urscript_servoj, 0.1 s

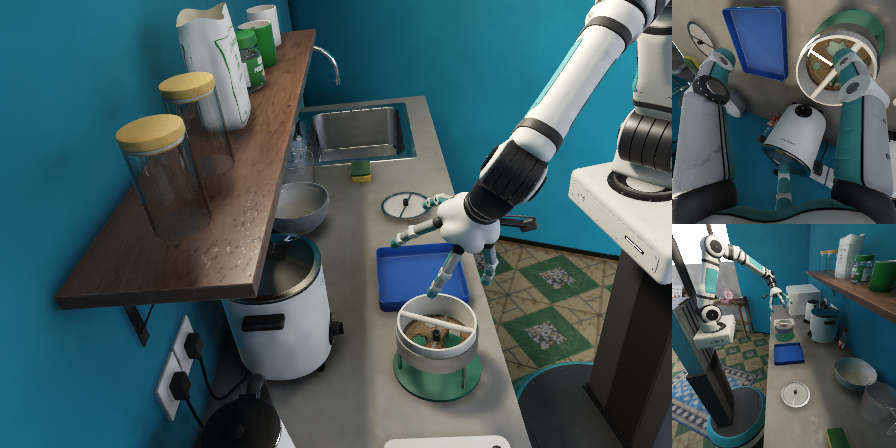R joints -31 15 107 -36 67 22, 556 128 293, 20 -50 -84, 90 42 -4, 158, tips 0 -90 147, 85 -28 147, 53 73 147, -53 73 147, -85 -28 147. Torso joints 806. Camera 798 820 869, -6 -82 -57, -98 16 -12
servoj([-0.5356, 0.2650, 1.8671, -0.6229, 1.1749, 0.3864])
rq_move(0)
set_thumb([0.000, -0.090, 0.147])
set_index([0.085, -0.028, 0.147])
set_middle([0.053, 0.073, 0.147])
set_ring([-0.053, 0.073, 0.147])
set_little([-0.085, -0.028, 0.147])
set_torso([0.806])

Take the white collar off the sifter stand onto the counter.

servoj([-0.4948, 0.2887, 1.8389, -0.5079, 1.1349, 0.4187])
